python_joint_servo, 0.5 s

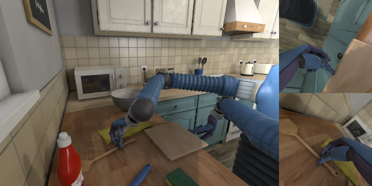R joints 104 34 -97 89 57 -107 116, 863 -238 21, 8 -8 -99, 42 -90 11, 19, tips 14 29 145, 22 63 142, 5 62 142, -11 61 138. L joints 99 3 -96 129 -124 93 106, 470 -216 -11, 88 -33 -33, 31 -11 94, 30, tips 14 -19 145, 24 -64 143, 7 -64 142, -9 -32 71. Torso joints 273. Camera 961 269 416, -35 -89 -29, -93 37 -1
right.servo_j([1.807, 0.592, -1.685, 1.561, 0.990, -1.864, 2.016])
right.gripper.move(0.019)
right.move_thumb(0.014, 0.029, 0.145)
right.move_index(0.022, 0.063, 0.142)
right.move_middle(0.005, 0.062, 0.142)
right.move_ring(-0.011, 0.061, 0.138)
left.servo_j([1.724, 0.052, -1.672, 2.251, -2.166, 1.629, 1.857])
left.gripper.move(0.030)
left.move_thumb(0.014, -0.019, 0.145)
left.move_index(0.024, -0.064, 0.143)
left.move_middle(0.007, -0.064, 0.142)
left.move_ring(-0.009, -0.032, 0.071)
torso.move(0.273)

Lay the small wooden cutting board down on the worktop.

right.servo_j([1.864, 0.618, -1.724, 1.570, 0.937, -1.850, 1.949])
right.gripper.move(0.030)
right.move_thumb(0.014, 0.020, 0.145)
right.move_index(0.023, 0.065, 0.142)
right.move_middle(0.006, 0.064, 0.142)
right.move_ring(-0.011, 0.065, 0.138)
left.servo_j([1.725, 0.095, -1.673, 2.204, -2.171, 1.580, 1.782])
left.gripper.move(0.031)
left.move_thumb(0.015, -0.018, 0.144)
left.move_index(0.024, -0.065, 0.143)
left.move_middle(0.007, -0.065, 0.142)
